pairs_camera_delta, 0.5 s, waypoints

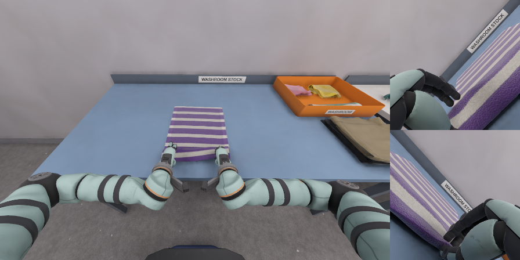R 95 109 550, 1 20 98, 2 -98 20, 6, tips 13 30 104, 17 48 105, 4 48 105. L -88 105 542, 2 20 98, -2 98 -20, 48, tips 13 -9 104, 18 -69 105, 4 -69 105. Base. Head 0 34. Camera 1295, 0 -69 -72

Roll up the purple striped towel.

R: position x=+0 y=+0 z=+0 grip=-1 thumb thumb_x=+0 thumb_y=+0 thumb_z=+0 index index_x=+0 index_y=-1 index_z=-1 middle middle_x=+0 middle_y=-1 middle_z=-1 | L: position x=+0 y=+0 z=+4 rotation rx=-0.1 ry=-0.1 rz=+0.1 grip=-31 thumb thumb_x=+0 thumb_y=-17 thumb_z=+0 index index_x=+0 index_y=+15 index_z=+0 middle middle_x=+0 middle_y=+14 middle_z=+0 | base forward=+0 left=+0 turn_left=+0.0 | head pan=+0.0 tilt=-0.1
